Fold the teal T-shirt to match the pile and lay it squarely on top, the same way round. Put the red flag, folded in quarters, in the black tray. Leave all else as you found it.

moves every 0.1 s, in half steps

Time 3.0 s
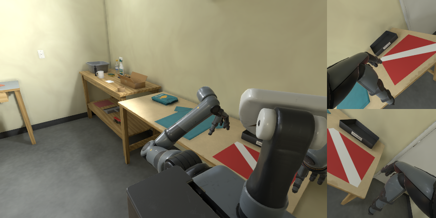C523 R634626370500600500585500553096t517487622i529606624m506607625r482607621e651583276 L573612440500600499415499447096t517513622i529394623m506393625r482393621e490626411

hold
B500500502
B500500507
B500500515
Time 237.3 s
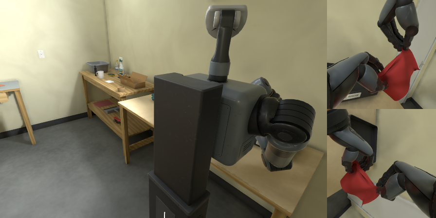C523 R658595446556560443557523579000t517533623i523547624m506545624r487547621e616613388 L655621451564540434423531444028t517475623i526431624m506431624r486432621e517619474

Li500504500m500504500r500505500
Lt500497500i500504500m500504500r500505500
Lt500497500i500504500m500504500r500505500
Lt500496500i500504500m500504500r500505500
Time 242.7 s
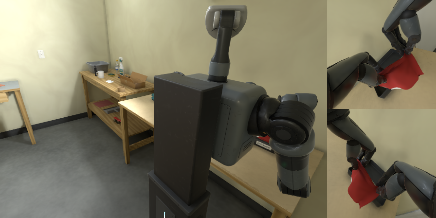C523 R662609453494599515554490584000t516533623i523547624m506545624r487547621e619620365 L645613474509600497408508460000t517462625i524447626m506447626r487452621e537581505

hold
hold
hold
hold
hold
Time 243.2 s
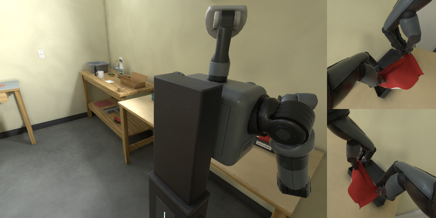C523 R662609453494599515554490584000t516533623i523547624m506545624r487547621e619620365 L645613474509600497408508460000t517462625i524447626m506447626r487452621e537581505

hold
hold
hold
hold
hold
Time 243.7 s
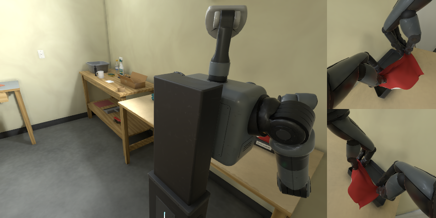C523 R662609453494599515554490584000t516533623i523547624m506545624r487547621e619620365 L645613474509600497408508460000t517462625i524447626m506447626r487452621e537581505

hold
hold
hold
hold
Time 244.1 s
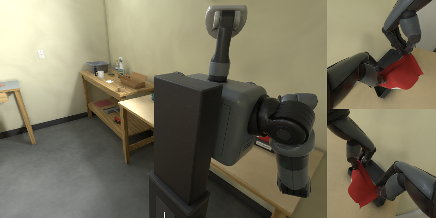C523 R662609453494599515554490584000t516533623i523547624m506545624r487547621e619620365 L645613474509600497408508460000t517462625i524447626m506447626r487452621e537581505

hold
hold
hold
hold
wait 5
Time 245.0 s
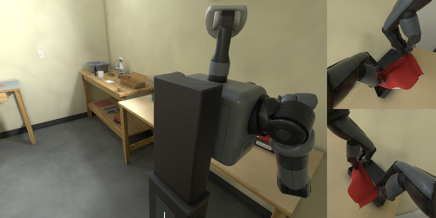C523 R662609453494599515554490584000t516533623i523547624m506545624r487547621e619620365 L645613474509600497408508460000t517462625i524447626m506447626r487452621e537581505

hold
hold
hold
hold
hold
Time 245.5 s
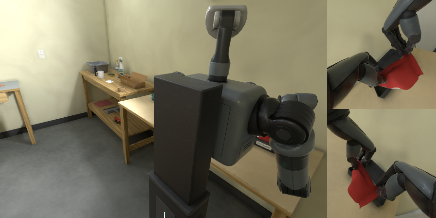C523 R662609453494599515554490584000t516533623i523547624m506545624r487547621e619620365 L645613474509600497408508460000t517462625i524447626m506447626r487452621e537581505

hold
hold
hold
hold
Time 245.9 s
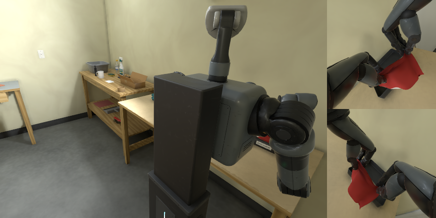C523 R662609453494599515554490584000t516533623i523547624m506545624r487547621e619620365 L645613474509600497408508460000t517462625i524447626m506447626r487452621e537581505

hold
hold
hold
hold
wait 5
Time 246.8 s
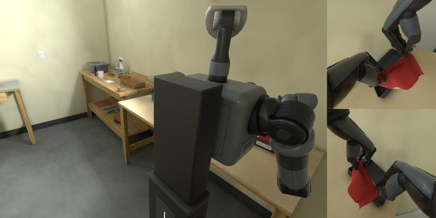C523 R662609453494599515554490584000t516533623i523547624m506545624r487547621e619620365 L645613474509600497408508460000t517462625i524447626m506447626r487452621e537581505

hold
hold
hold
hold
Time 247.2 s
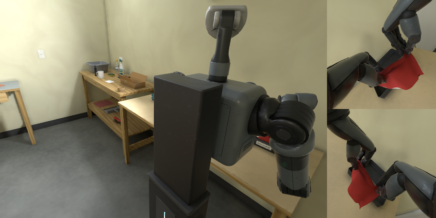C523 R662609453494599515554490584000t516533623i523547624m506545624r487547621e619620365 L645613474509600497408508460000t517462625i524447626m506447626r487452621e537581505

hold
hold
hold
hold
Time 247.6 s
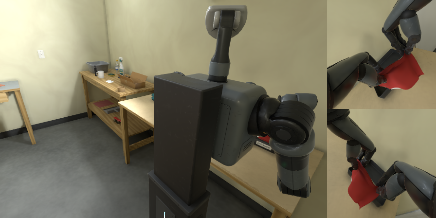C523 R662609453494599515554490584000t516533623i523547624m506545624r487547621e619620365 L645613474509600497408508460000t517462625i524447626m506447626r487452621e537581505

hold
hold
hold
hold
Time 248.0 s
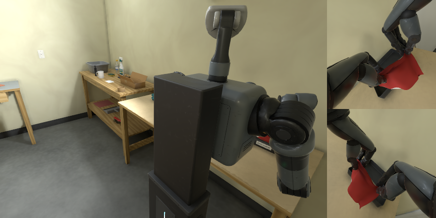C523 R662609453494599515554490584000t516533623i523547624m506545624r487547621e619620365 L645613474509600497408508460000t517462625i524447626m506447626r487452621e537581505

hold
hold
hold
hold
hold
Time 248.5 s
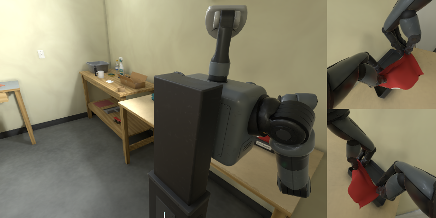C523 R662609453494599515554490584000t516533623i523547624m506545624r487547621e619620365 L645613474509600497408508460000t517462625i524447626m506447626r487452621e537581505

hold
hold
hold
hold
